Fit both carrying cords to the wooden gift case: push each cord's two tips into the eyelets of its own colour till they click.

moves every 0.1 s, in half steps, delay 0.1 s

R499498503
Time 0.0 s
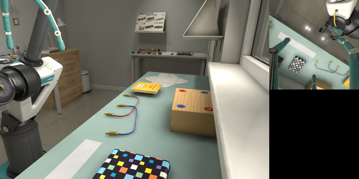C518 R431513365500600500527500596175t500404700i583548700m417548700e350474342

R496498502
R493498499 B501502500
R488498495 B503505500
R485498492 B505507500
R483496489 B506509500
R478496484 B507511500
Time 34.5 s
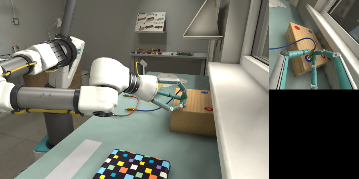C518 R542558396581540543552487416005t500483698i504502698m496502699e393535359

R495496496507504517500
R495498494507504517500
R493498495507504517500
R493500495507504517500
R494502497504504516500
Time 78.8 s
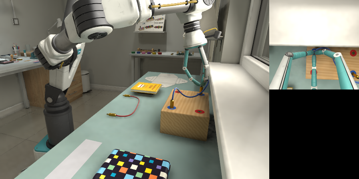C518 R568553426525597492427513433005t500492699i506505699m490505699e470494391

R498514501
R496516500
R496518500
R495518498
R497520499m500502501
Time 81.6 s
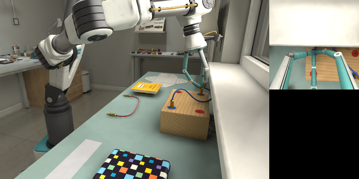C518 R567555426525596492427513433003t500495700i509504699m492503699e470495390

R498498501m503499499
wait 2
Rt500498499i501501499m498502499
Rt500486500i510506500m489507501
Rt500478500i515510501m483511501
Rt500481500i514509501m485509501
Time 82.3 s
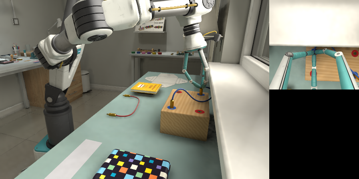C518 R567556426525597492427513433019t500485699i514508699m486508699e470495390

hold
hold
Ri501500500
R497494504
R491474505
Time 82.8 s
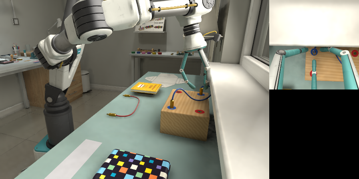C518 R567556426525597492427513433045t500471699i525515699m475515699e470495390

R485448506
R478418509
R469398510e489466508
R455392505e481464503
R436396499e470468491
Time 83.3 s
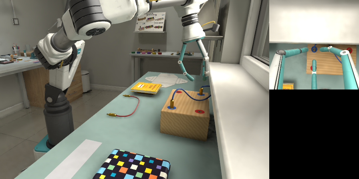C518 R564543427525596492427513433045t500471699i525514699m475515699e467489391

R410420493499496503500e456480471
R389446486498492505500e441496452
R374474484498484510500
R369490483498478514500
R367502484498474517500
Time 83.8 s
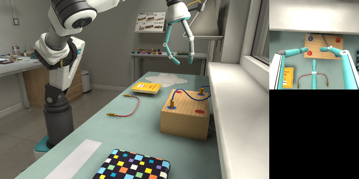C518 R544530425523597493431511429045t500471699i525514699m475515699e455487382

R367510484498474517500e435530444
R367516484499474516500e429528447
R370522484499474516500e423528448
R370528484499472516500e428534452
R373536485499472516500
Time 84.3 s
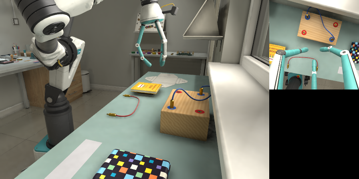C518 R517533422514599495444504417045t500471699i525514699m475515699e439491372

R377546485502472517500
R382558485502472517500
R392572487502472517500
R401586488501472515500
R418598491503472514500
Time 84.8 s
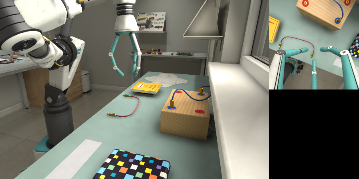C518 R492545419505600498462500407045t500471699i525514699m475515699e425503364

R434608494503474514500
R453606495503480510500
R468598499
R480580501
R489560501
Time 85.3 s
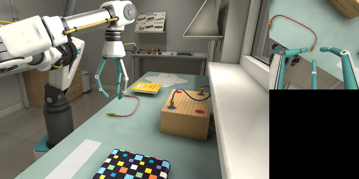C518 R480566417498600500476499403045t500471699i525514699m475515699e417515360

R495536503
hold
R499502503500500500500
hold
hold
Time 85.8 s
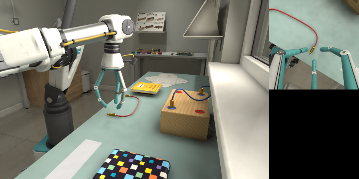C518 R479573417498600500476499403045t500471699i525514699m475515699e416516359

hold
Rt500505500i496498501m504498501
hold
Ri496498501m504498501
Ri495497500m505497500
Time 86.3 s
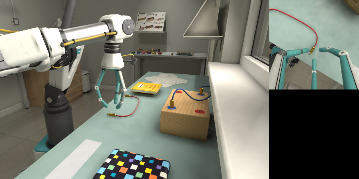C518 R479572417498600500476499403037t500476699i521512700m478513700e416516359

Ri494497500m506497500
Ri494496500m506496500
Ri494496500m506496500
Ri494496499m506496499
Rm505497499
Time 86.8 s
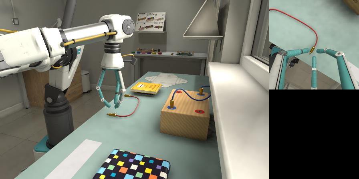C518 R480572417498600500476499403022t500476699i512507700m488507700e416516359

hold
hold
R496512500
R495524498
R495534498
R495536498
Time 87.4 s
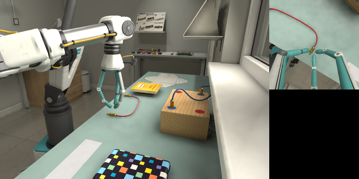C518 R479575417498600500476499403018t500476699i510505700m491505699e415518359

R496536500
R496536500
R496534502
R498528501
R499518503
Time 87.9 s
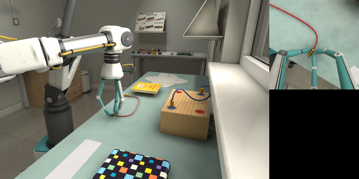C518 R479583417497600500476499403018t500476699i510505700m491505699e414520359

hold
hold
Rt500499501
hold
Rt500499502m500500501
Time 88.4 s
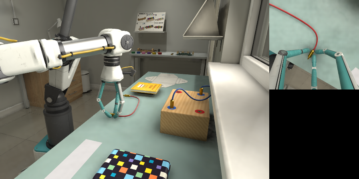C518 R479584417498600500476499403017t500476699i509506699m491506699e414520359

Rt500504500i497498500m504498500
Rt500505500
Rt500506500i496498500m505497500
Ri497498500m504497500
R497504499t500505500i496498500
Rt500502499i499500499m501499499
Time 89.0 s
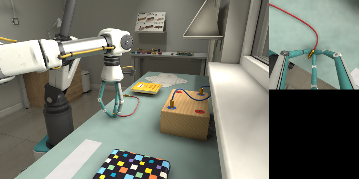C518 R479584417498600500476500403009t500480700i506503700m495503700e414520359

R498504501t500506498i494497497m506496497
R498502501t500508497i491495496m509495496
R498500501
R498496501
R498492501
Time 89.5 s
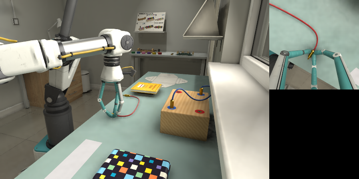C518 R479584417498600500476499403006t500482699i505503699m495502699e414520359

R498486501i493496497
R498476501t500506499e502502499
R497466504e502500499
R497458504e504496498
R499452503e507492501
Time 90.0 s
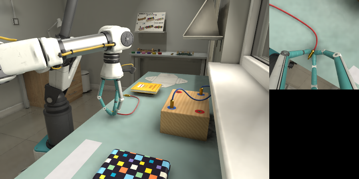C518 R479579417498600500476499403006t500482699i505503699m496503699e414520359

R498454501
R499460503
R499470503
hold
R497490504
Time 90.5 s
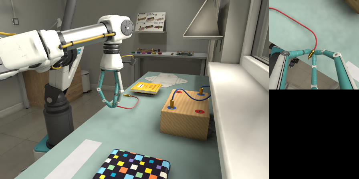C518 R479572417498600500476499403006t500482699i505503699m496503699e415518359

hold
hold
hold
R500470500t500508497i491495496m511494495
R504442498502496495500t500513496i485491493m517490492
R511414494504490482500t500515495i483490492m518489491
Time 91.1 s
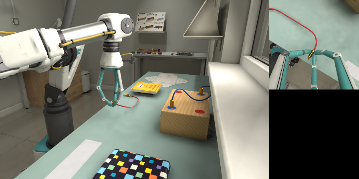C518 R479570417498600500476499403006t500483699i505503699m496503699e416517359

R518402491507484469500m518489491
R528400485507480462500m518489491
R542406480506476459500i483490492
R556416478505476457500
R567426472504476455500
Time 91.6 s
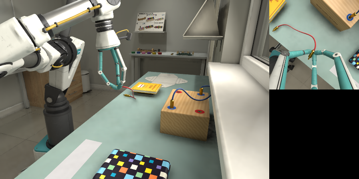C518 R486551414519598505489507401005t500483698i504503699m496503699e411518359

R575436467503478453500
R582446466500478453500
R587456464500478453500
R590464464497478452500
R592472461497480452500
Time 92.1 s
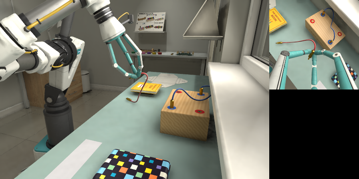C518 R504539407548587511508508401005t500483698i504503699m496503699e406522358

R594478460495482451500
R595484462495482451500
R595490462493484452500
R596496463492484450500
R598502462492486450500e477528499
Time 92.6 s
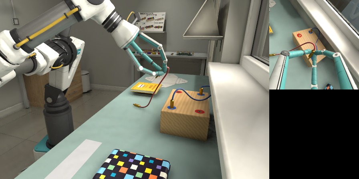C518 R528535398574565517524498403005t500483698i504503699m496503699e401530358

R598514462492486450500e479524502
R597524461490488451500
R593540463490490455500
R588558465491494462500
R573574471495496473500
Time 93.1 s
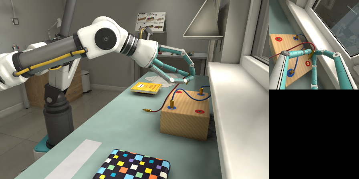C518 R549539390589541521530482406005t500483698i504503699m496503699e399533358

R552584479
R530576489
R513562495
R503536501
R499516503
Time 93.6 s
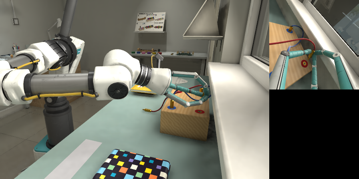C518 R556553386591535521529479407005t500483698i504503699m496503699e401532358

hold
hold
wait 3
R497494506
R496494509
hold
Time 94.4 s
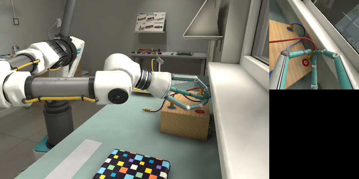C518 R556554387591535521529480407005t500483698i504503699m496503699e401532358

hold
hold
R495502503
R491508500
R490514498
R490512498
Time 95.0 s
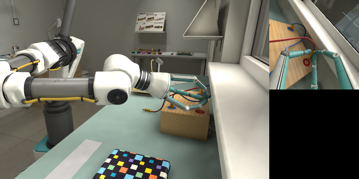C518 R556555387591535521529480407005t500483698i504503699m496503699e401533358

R491512500
R493510499
R494506501504502503500
R494500501507502505500
R493496499511502508500
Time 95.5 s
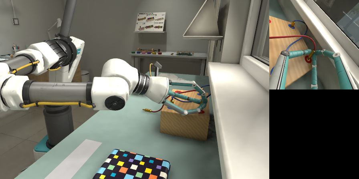C518 R555558386591536520528481406005t500483698i504503699m496503699e400534359

R492496497512502510500
R492496497512502510500
R492496497512502510500
R491498496513502511500
R491498496513502511500
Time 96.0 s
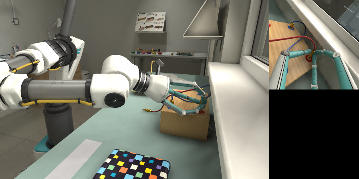C518 R554558385589540522527491404005t500483698i505503699m497503699e400534358

R489500497513502511500
R489502497512502510500
R492504497508502507500
hold
R496504502
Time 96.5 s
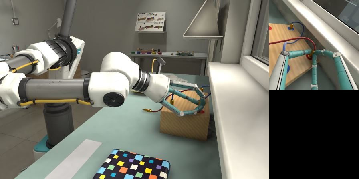C518 R552559383587543524526501403005t500483698i505503699m497503699e400534358

hold
hold
hold
R497500506t500512497i485492493m514491493
R496500509501500502500t500506499i496498497m503497497
R497496511506504511500t500499500i508505500m490505500
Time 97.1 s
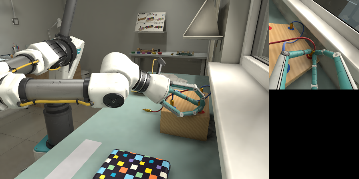C518 R552559384587543524526501403005t500483699i505503699m497503699e400534358

R498492510508510520500t500496501i512507501m485507501
R500484509513516529500t500495501i511506501m485507502
R502482508514520536500t500497501m490504501
R502484508516522539500i502501500m492502501
R502482508516524539500
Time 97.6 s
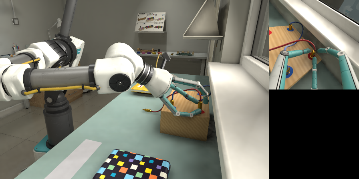C518 R552559384582553521518511402028t500479700i518510699m484511699e404529358

R502482508516526539500e559452505
R501480506513528538500e559450505
R504482507512528536500m502499500e561450509
R504482507512528536500m503499500e564446514
R502482508510530536500m503499500e566446518
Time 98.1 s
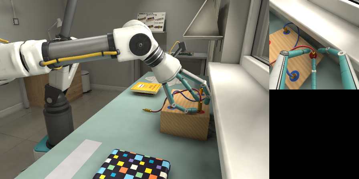C518 R552557385567573514493525403031t500479700i518510699m480511700e418517360

R505484509510532536500
R505486509507532535500
R505484509507532535500
R504484507504534534500
R505484509504534534500
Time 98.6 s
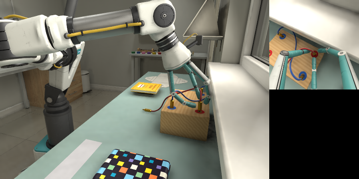C518 R552555386549587507466527410029t500479700i518510699m482510700e431505364

R504486507501536533500
R504486507501536533500
R505486509501536531500
R505488509498536530500
R505488509497534529500
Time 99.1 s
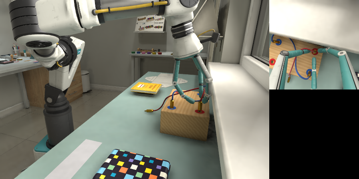C518 R552554386530595501442519421029t500479700i518510699m482510700e442497371

R504488507496530522500
R503490505497520515500
hold
hold
R496498502
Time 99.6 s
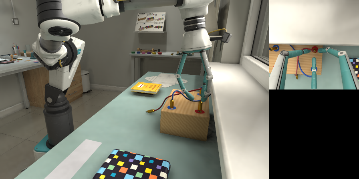C518 R552553387515599495426508433029t500479700i518510699m482510700e452491379

hold
hold
Rt500506500i496498500m505497500
hold
Rt500506500m505497500
Rt500506500i496498501m505497500
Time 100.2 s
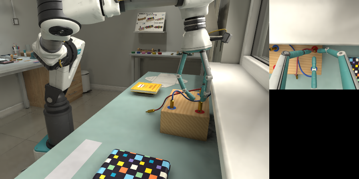C518 R552553387515599495426508433019t500485700i515509699m486508700e452491379

Rt500506500m505497500
Rt500506500i496497500m505497500
Rt500506500i495497500m505497500
Rt500506500i495497500m505497500
Rt500506500i495497500m505497500
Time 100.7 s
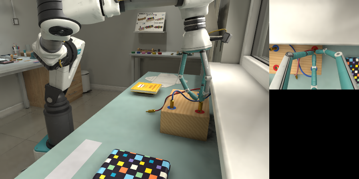C518 R552553387515599495426508433004t500494700i510505700m493504700e452491379

Rt500506499i495497499m506496499
Rt500506499i494496499m507496499
Ri494496499
R501498502i494496499m506495498
R506498499t500505498i496497498m505496497
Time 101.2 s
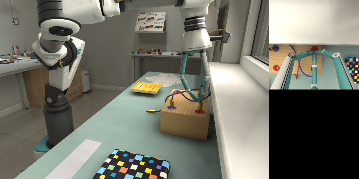C518 R552553387515599495426508433000t500496701i506504701m495504702e452491379

R509502500t500514494i485491493m517489492
R507506501t500523490i474485486m528483485
R503510501t500529486i466480480m535478479
R498514501
R497520499i467480481
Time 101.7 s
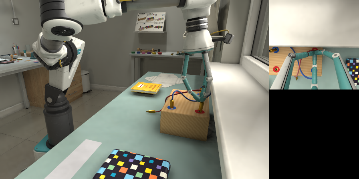C518 R553554386515599495426508433000t500498700i505504700m497504701e453491379

R496522497
R498524496
R498526496
R498524496t500524489i472482485m530480482
R499520498t500519492i478486489m524484487
